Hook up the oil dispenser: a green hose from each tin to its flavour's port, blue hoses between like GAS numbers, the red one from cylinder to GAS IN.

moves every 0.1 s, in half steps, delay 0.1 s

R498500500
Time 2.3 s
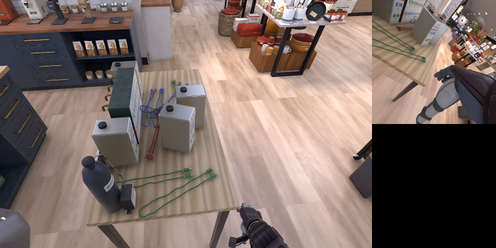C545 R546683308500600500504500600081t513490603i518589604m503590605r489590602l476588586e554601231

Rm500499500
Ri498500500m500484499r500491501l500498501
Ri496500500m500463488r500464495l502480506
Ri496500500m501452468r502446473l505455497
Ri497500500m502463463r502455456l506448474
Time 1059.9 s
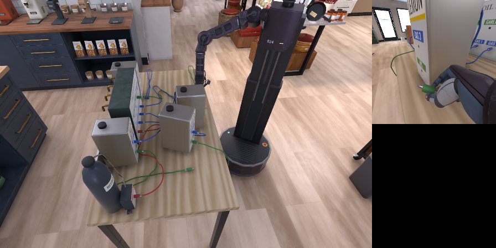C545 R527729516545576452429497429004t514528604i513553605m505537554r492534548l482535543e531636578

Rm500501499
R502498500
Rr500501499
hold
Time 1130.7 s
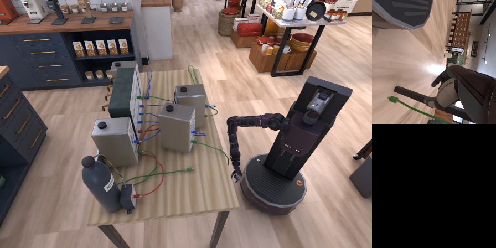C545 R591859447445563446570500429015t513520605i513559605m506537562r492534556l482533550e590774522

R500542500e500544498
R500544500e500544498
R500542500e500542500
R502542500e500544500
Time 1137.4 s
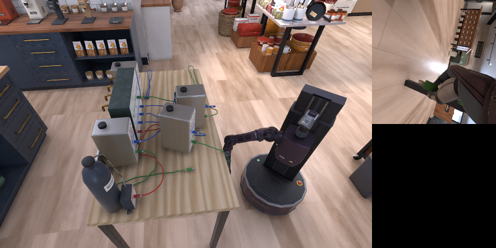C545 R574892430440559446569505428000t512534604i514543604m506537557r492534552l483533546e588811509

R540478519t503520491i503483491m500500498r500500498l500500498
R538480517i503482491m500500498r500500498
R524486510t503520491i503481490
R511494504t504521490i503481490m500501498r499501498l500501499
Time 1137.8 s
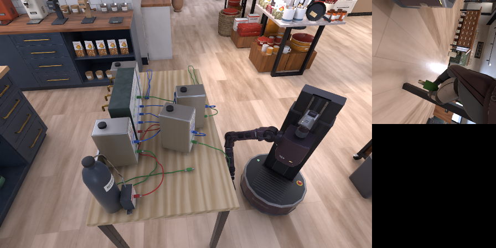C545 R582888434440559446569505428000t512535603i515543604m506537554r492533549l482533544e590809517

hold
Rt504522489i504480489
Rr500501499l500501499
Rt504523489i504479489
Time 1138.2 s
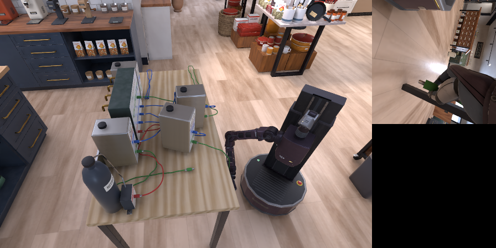C545 R583887434440558446570505428000t512535603i514543604m506538553r491534548l482534543e591809518

Ri504479488r500501499
Rt504524488i504478488r500501500
R497502496i505477487
R493504493t505525487r500501500
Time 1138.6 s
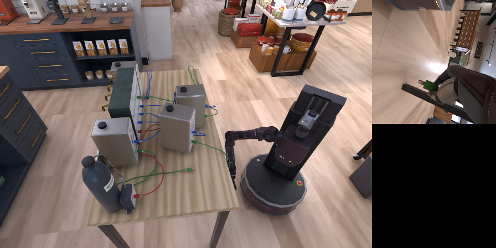C545 R583887434440558445570505428000t512535603i515543604m506538553r492535547l482535543e591809518

R484508491i505476486
R477510486t505526486
R471512485i505476485
R468512484
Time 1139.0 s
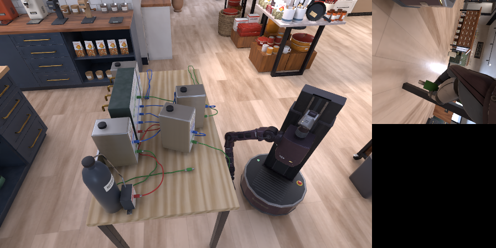C545 R580889433440558445570505428000t511535603i514543604m506538552r492536547l482535542e590810515

R468512484
R470512483i505476486
R471514485
R468514484
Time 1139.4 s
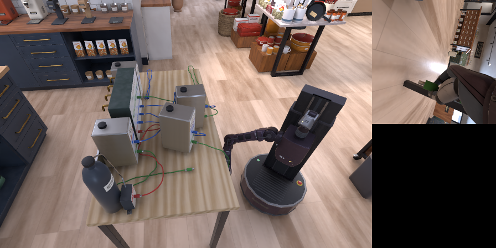C545 R573892429440558445570505428000t511536603i515542603m506538552r492536547l482535542e588810509

R473512485
R478508490
R487504494t505522489i504479488m500500501l500500501
Rt503508496i501493496m500500503r500499503
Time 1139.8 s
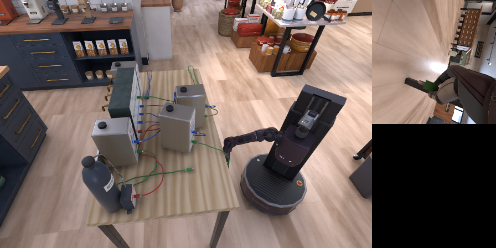C545 R568894427440558445570504428000t511536603i514543604m506538552r492536547l482535542e587811503

R500500498t502491501i499509501m500500505r500498507l501499504
Rt501485502i498516502m500499505r500498505l501498506
Rt501483502i498517502r500499504
Rt500489501m500500502r500500502
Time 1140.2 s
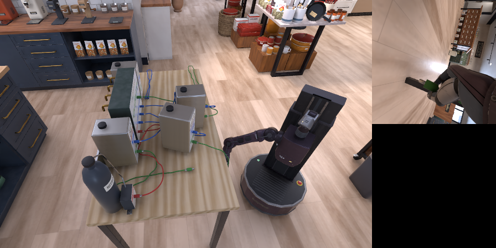C545 R567895426440558446570505428001t512530603i514549604m506538557r492534552l482534546e586811502

Ri500503500m500500502r500500502
Rt501500500r500500502l500500501
R503498504t500501500m500500502
R508500509i500499500
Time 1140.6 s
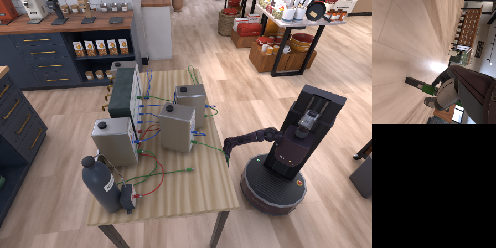C545 R567895426440558446569505428017t512519604i513560605m506537560r492534555l482533549e586811502

R512500512m500500502
R514500511
R512498510
hold
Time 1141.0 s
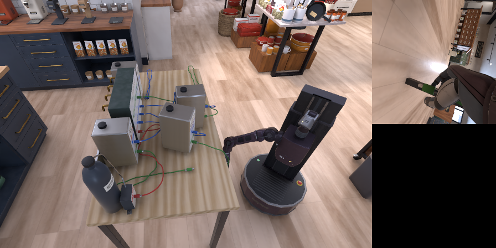C545 R569895428440558446570505428015t512520604i513559605m506537561r492534555l482533550e587811504

hold
hold
hold
hold
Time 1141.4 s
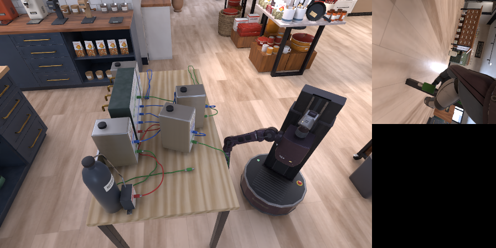C545 R570895429440558446569505428015t512520604i513559605m506537562r492534555l482533550e587811505

hold
hold
hold
hold
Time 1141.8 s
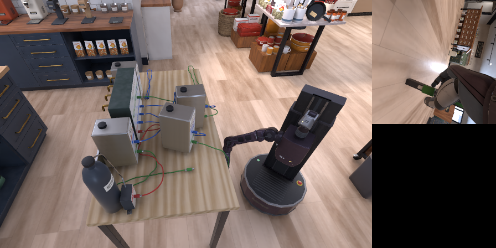C545 R570895429440558446569505428015t512520604i513559605m506537562r492534555l482533550e587811505

hold
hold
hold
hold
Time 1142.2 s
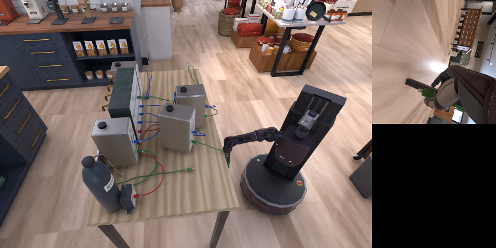C545 R570895429440558446569505428015t512520604i513559605m506537562r492534555l482533550e587811505

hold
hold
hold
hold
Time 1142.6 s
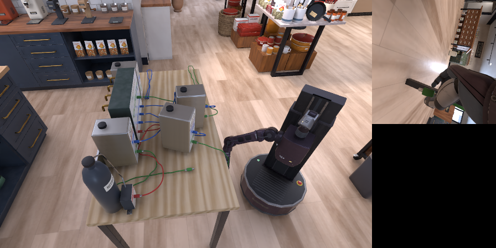C545 R570895429440558446569505428015t512520604i513559605m506537562r492534555l482533550e587811505

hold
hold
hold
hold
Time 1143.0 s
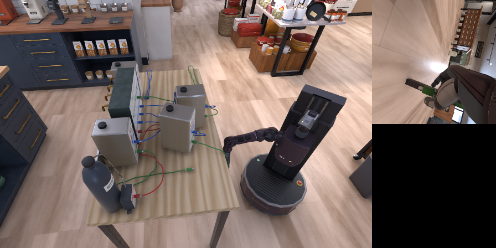C545 R570895429440558446569505428015t512520604i513559605m506537562r492534555l482533550e587811505

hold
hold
R499500496
R499502494
R498502492
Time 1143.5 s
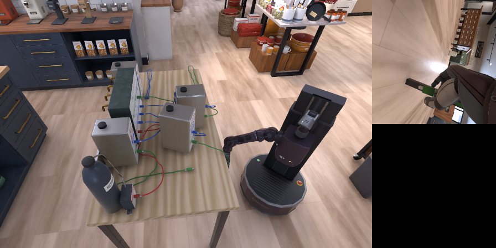C545 R570895428440558446570505428015t512520604i513559605m506537562r492534555l482533550e587811505

R497500493
R497500494
hold
hold
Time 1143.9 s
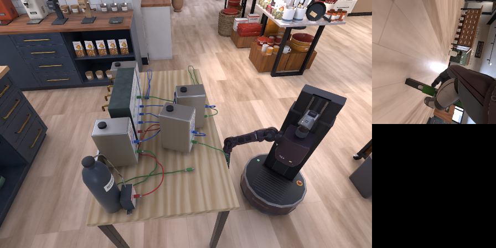C545 R569895427440558446570505428015t512520604i513559605m506537562r492534555l482533550e587812504

hold
Rt500505500i500495500
hold
Rt500505500i500494500
Rt500504500i500494500
Rt500504500i500494500
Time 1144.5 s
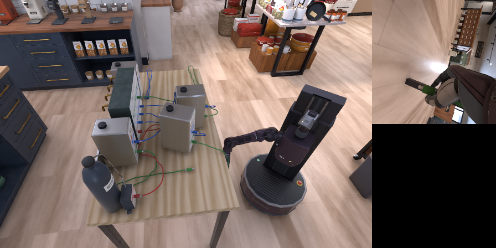C545 R569895427440558446570505428009t513525605i513554606m506537562r492534555l482533550e587812504

Rt500501499i500498499
Rt501506498i501494498r500500499
Rt501510497i502491497m500500497r500500497l500500498
hold
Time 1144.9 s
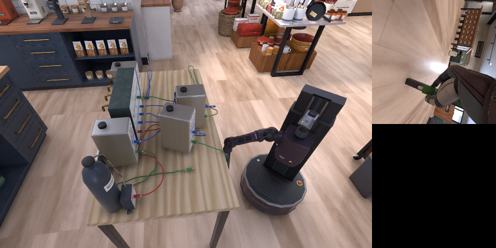C545 R569895427440558446569505428007t513525604i513552605m506537562r492534555l482533550e587812504

Rl501500498
Ri501491497m500500497r500500498l501500498
Rr500500498
Rm500500497r500500498l500500498
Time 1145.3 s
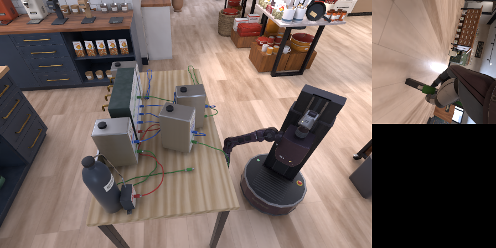C545 R569895427440558446569505428006t513526604i514552606m506537559r492534552l483533547e587812504

hold
Rm500500498r500500498l500500498
Rt501512496i502489496m500500498r500500498
Rt502521492i503480491r500501498l500501499
Rt504529486i506472485l500501499
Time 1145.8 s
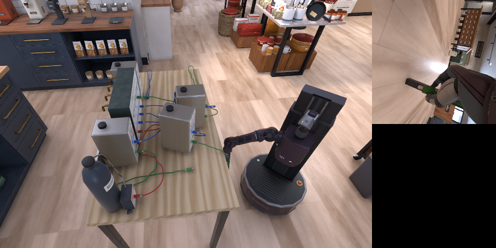C545 R569895427440558446569505428006t513526604i513551605m506537555r492534549l482533545e587812504

Rm500501499
Rt505527487i496474486r499501499l500501499
Ri502472485m500501499
Rt508528487i505472485l500501499
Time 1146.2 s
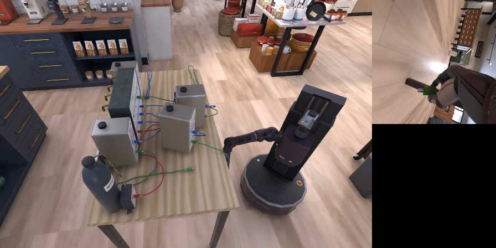C545 R569895427440558446569505428003t508528603i514550605m506538554r492535548l482534544e587812504

hold
hold
hold
hold
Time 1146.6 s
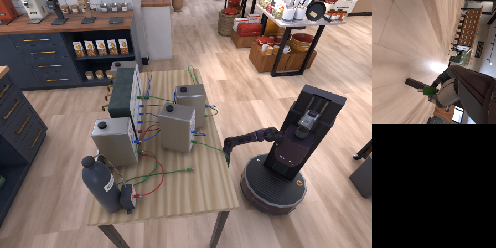C545 R569895427440558446569505428003t508528603i514550605m506538553r491535548l482535543e587812504

hold
hold
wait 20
R504496497502500500500
R507492495506500499500
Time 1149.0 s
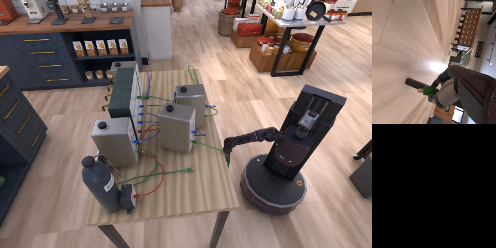C545 R569895427440559446570505428003t508528603i514550605m506538553r491535548l482535543e587812504

R511488494510502498500
R515484491513504495500
R518482488515506491500
R523480483514504487500
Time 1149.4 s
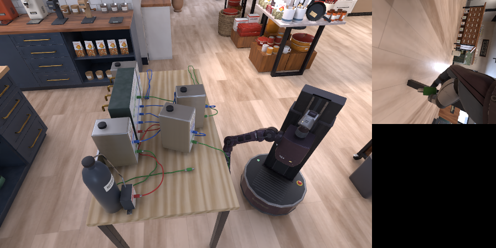C545 R571893426440564451568508427003t508528603i514550605m506538553r491535548l482535543e587811506

R526480485512506488500
R530474484513510485500
R529468490519520480500
R530460484520530476500
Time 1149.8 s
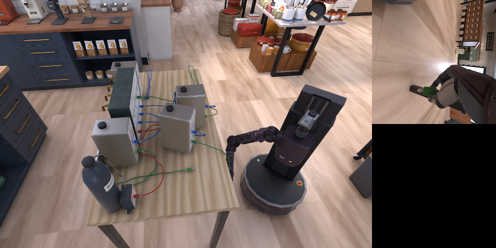C545 R577889423446575461565508425003t508528603i514550605m506538553r491535548l482535543e596818512

R537460481517538470500
R545458479514544467500
R547458481510548466500
R546460483506550466500
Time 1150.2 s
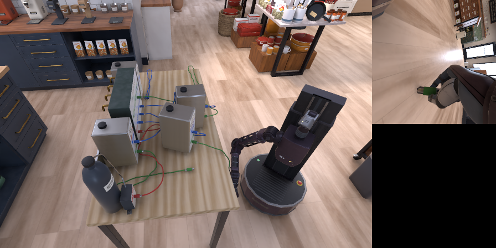C545 R586881420456588484544506410003t508528603i514550605m506538553r491535548l482535543e606827511

R540466486504548469500
R534472487501542475500
R529476490500534480500
R523482492499526484500
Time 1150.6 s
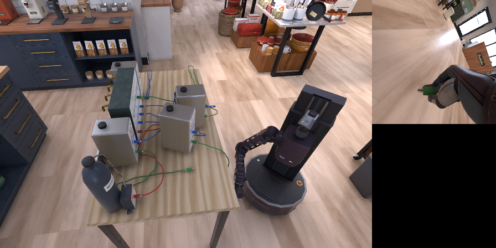C545 R594874418472596497514501401003t508528603i514550605m506538553r491535548l482535543e614834507

R515488495498518490500
R509494496499510494500
hold
hold
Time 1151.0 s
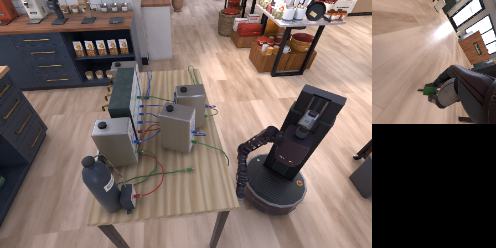C545 R597872417479598499503500400003t508528603i514550605m506538553r491535548l482535543e619837505

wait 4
R500494500
R500486500e504488501
R500478500e504476501
R502470500e504466501
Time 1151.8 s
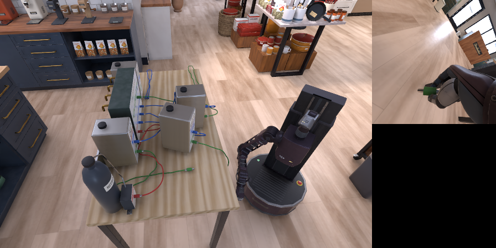C545 R597871417479598499503500400003t508528603i514550605m506538553r491535548l482535543e619836505

R502464500e500462502
R502454500e500458500
R500448500e498456500
R500446500e496454501
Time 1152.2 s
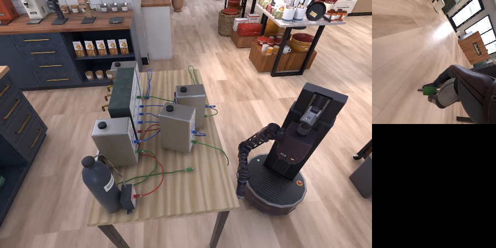C545 R597864417479598499503500400003t508528603i514550605m506538553r491535548l482535543e619829505

R500448500e496454501
R502454500e500456500
R500456498e500456500
R500456498e500454500
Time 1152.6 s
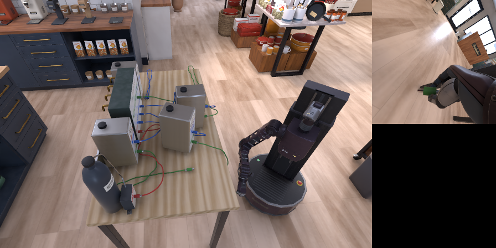C545 R597853417479598499503500400003t508528603i514550605m506538553r491535548l482535543e619820505

R500454500e500454500
R502456500e502456502
R502456500e500456502
R502458500e500456502
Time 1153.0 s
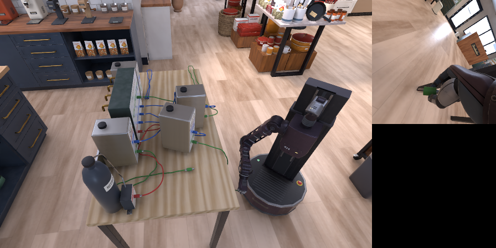C545 R597844417479598499503500400003t508528603i514550605m506538553r491535548l482535543e619810504

R500454500e498456500
R500456500e500456500
R500456498e500456500
R502456500e500456500
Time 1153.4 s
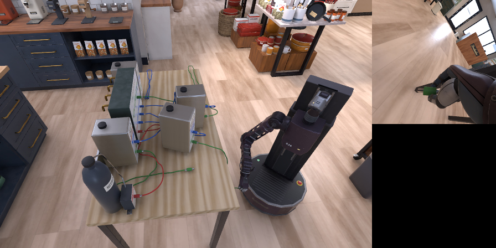C545 R597835417479598499503500400003t508528603i514550605m506538553r491535548l482535543e618801504

R502456500e500456500
R500458500e500456502
R500456500e500456500
R502458500e500456500
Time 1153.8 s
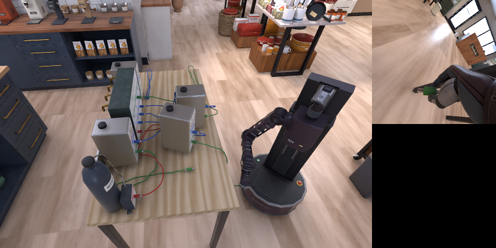C545 R597826417479598499503500400003t508528603i514550605m506538553r491535548l482535543e619792504

R502456498e500456500
R502458498e500456500
R500454500e500456500
R500454500e500456502
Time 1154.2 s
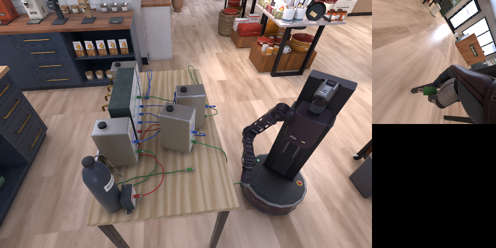C545 R597817417479598499503500400003t508528603i514550605m506538553r491535548l482535543e619784504

R500454500e500456502
R502456498e498456500
R502456500e498456500
R500456500e500456502
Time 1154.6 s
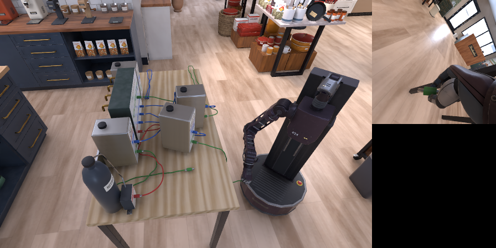C545 R597808417479598499503500400003t508528603i514550605m506538553r491535548l482535543e619775504

R500458500e502456502
R502464498e502456502
R502472498e504460501
R502480500e502474502
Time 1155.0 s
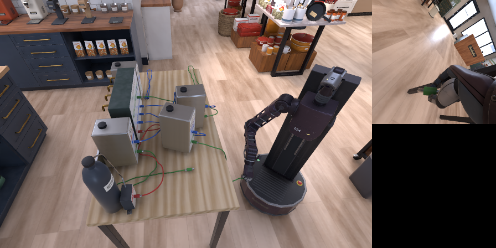C545 R597800417479598499503500400003t508528603i514550605m506538553r491535548l482535543e619766504

Re500488502
R500496500
hold
hold
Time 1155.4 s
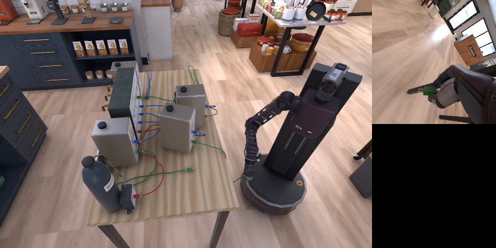C545 R597798417479598499503500400003t508528603i514550605m506538553r491535548l482535543e619762505

hold
hold
hold
hold
